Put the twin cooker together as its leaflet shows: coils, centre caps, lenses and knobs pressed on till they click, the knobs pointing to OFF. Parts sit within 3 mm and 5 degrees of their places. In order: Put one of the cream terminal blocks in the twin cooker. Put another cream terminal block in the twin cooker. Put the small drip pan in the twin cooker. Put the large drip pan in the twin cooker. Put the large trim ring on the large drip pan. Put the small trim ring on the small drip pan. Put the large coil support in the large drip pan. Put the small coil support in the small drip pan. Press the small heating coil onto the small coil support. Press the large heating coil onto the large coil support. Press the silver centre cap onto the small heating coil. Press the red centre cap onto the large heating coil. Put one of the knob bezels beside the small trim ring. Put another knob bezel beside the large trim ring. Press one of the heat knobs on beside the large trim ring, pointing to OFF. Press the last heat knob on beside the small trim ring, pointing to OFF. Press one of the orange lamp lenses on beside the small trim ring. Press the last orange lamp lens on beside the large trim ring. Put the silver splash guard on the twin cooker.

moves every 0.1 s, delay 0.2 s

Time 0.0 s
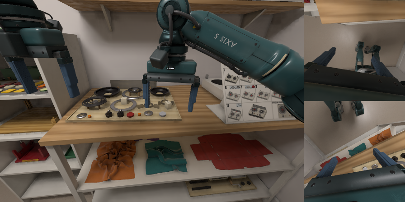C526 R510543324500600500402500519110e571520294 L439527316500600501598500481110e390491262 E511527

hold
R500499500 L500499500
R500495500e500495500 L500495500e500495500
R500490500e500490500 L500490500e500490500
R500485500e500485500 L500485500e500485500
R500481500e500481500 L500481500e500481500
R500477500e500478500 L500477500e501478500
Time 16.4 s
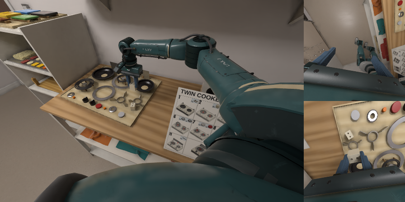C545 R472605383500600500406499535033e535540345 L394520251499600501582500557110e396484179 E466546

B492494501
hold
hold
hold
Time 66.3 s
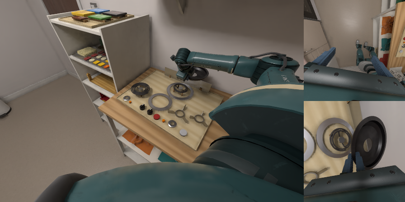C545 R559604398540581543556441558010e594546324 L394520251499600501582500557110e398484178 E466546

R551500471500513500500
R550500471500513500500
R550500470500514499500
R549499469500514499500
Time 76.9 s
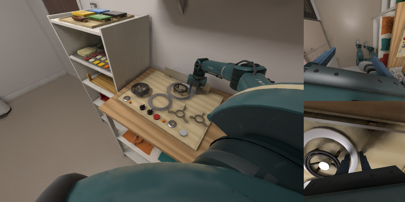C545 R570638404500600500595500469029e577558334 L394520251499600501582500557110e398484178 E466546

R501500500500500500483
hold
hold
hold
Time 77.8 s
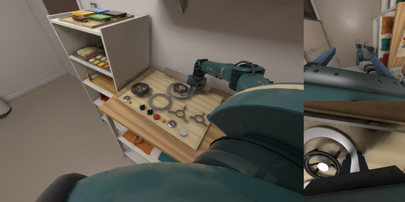C545 R570637404500600500595500469022e578557333 L394520251499600501582500557110e398484178 E466546

R500457499500501501500
R505450495500504501500
R512451489500508501500
R522459479499511500500
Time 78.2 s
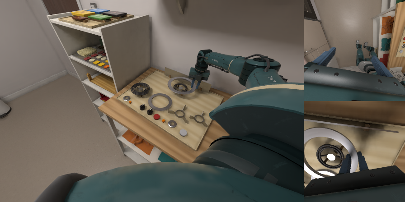C545 R571620403500600501594500466022e585549331 L394520251499600501582500557110e398484178 E466546

R531470471499513500500
R538484465500515501500
R540495462500515501500
R541500461499516501500
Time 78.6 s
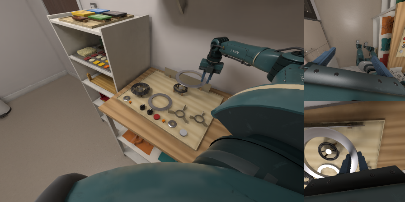C545 R585606390500600501585500447022e600541319 L394520251499600501582500557110e398484178 E466546

R541500461499517501500
R541500462500517500500e521483464
R542500461500518500500e519486461
R541500462500518501500
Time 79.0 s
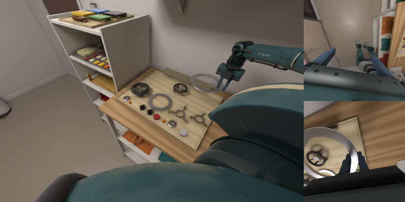C545 R601606375500600501571500429022e611533303 L394520251499600501582500557110e398484178 E466546

R541500462499519500500
R541500462499519500500
R541500462500519500500
R540500462500518500500e506493468
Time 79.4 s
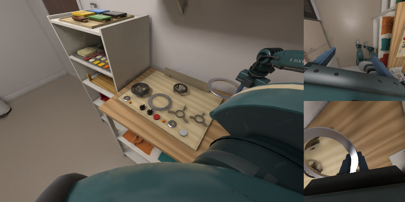C545 R619607358500600500548500412022e617527287 L394520251499600501582500557110e398484178 E466546

R540499462500518500500
R540499463500519500500
R540500463500519500500
R540500462500518500500e501499476
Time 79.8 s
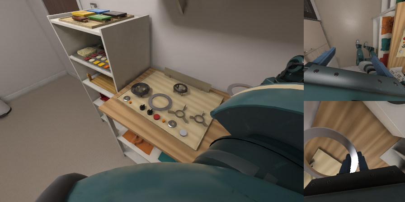C545 R638607340500600500518500402022e618524274 L394520251499600501582500557110e398484178 E466546

R542500461500518500500e501502477
R541500462500517500500e500502481
R541500462500517500500e500503484
R541499462500516500500e501508486
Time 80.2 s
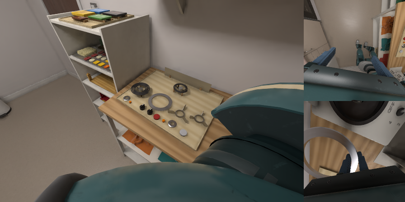C545 R653606325500600501495501400022e619523265 L394520251499600501582500557110e398484178 E466546

R541499462500515500500
R541500462500514499500
R540503463500514499500
R533513470500512499500
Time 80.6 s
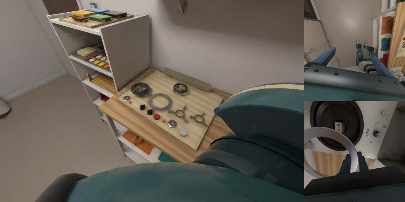C545 R673606306500600501469500405022e619527260 L394520251499600501582500557110e398484178 E466546

R523523479500509500500
R512524491500505500500
R504519498500502499500
R500510500
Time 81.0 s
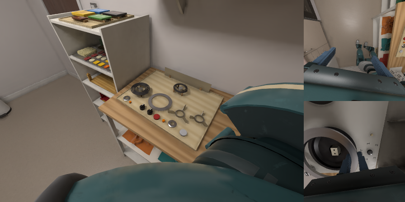C545 R681614298499600501458500409022e620536263 L394520251499600501582500557110e398484178 E466546

hold
hold
hold
hold
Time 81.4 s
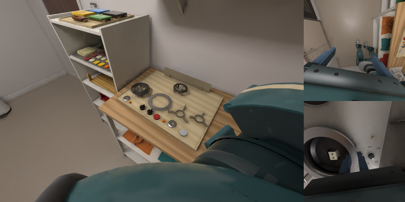C545 R682617298500600501458501409022e620537263 L394520251499600501582500557110e398484178 E466546

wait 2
R499504500
R499508499499501499500
R499507499
R499502499500500499500
hold
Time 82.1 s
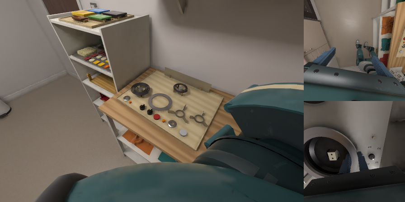C545 R681619298501600500458500409022e620538263 L394520251499600501582500557110e398484178 E466546

hold
hold
R500502501
R501504501
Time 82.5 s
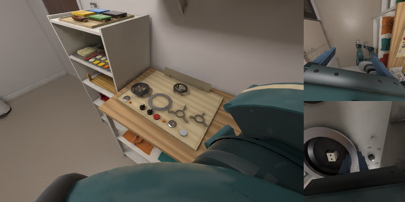C545 R681619298501600500458500409022e620538262 L394520251499600501582500557110e398484178 E466546

R501504500
R500504500
R500504500
R500504500
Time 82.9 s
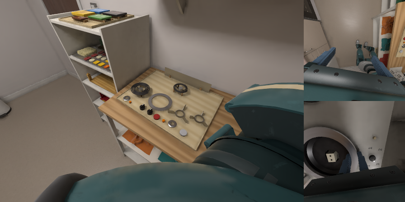C545 R681621298501600500458500409022e620539263 L394520251499600501582500557110e398484178 E466546

hold
R500500500
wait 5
R500500500500500500515
R500500500500500500510
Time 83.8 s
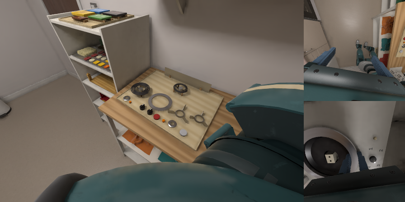C545 R681622298501600500458500409022e620540263 L394520251499600501582500557110e398484178 E466546

hold
hold
hold
R500494500
R500486500
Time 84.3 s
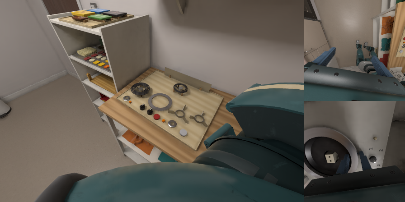C545 R681622298501600500458500409032e620540263 L394520251499600501582500557110e398484178 E466546

R495476502500499500500
R488468506500496500500
R475474514500494500500
R461487521500492501500
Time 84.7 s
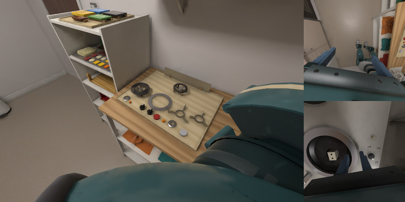C545 R679612299502600500460500408032e619531260 L394520251499600501582500557110e398484178 E466546

R453496525500490501500e496480492
R452499526500489501504e496484495
R452500526500488500500e497486500
R452500526500488500497
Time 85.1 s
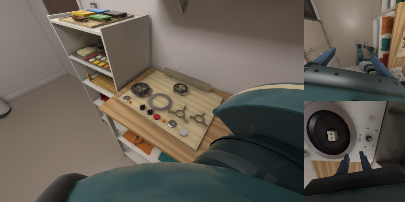C545 R663608308501600500471500404032e618521257 L394520251499600501582500557110e398484178 E466546

R452500526500488501500
R451500526500487501500
R452501526500486501500e500496513
R452500526500486501500e501500513
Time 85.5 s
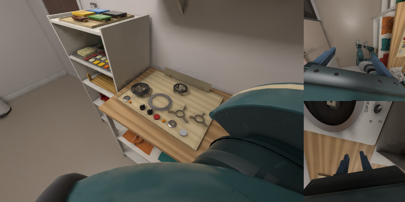C545 R640609321501600500492500400033e616516260 L394520251499600501582500557110e398484178 E466546

R452500525500486501500
R451500525500485500500
R452500524501485500500
R452500524501485501500
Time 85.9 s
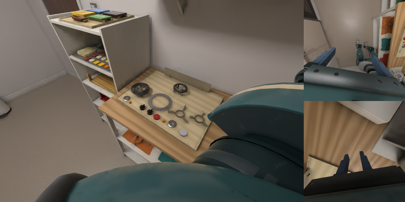C545 R619609332501600500514499401033e617515268 L394520251499600501582500557110e398484178 E466546

R451500523500484501500e500509526
R451500523499484500500e500513528
R451500523500484500500
R450500523500484500500
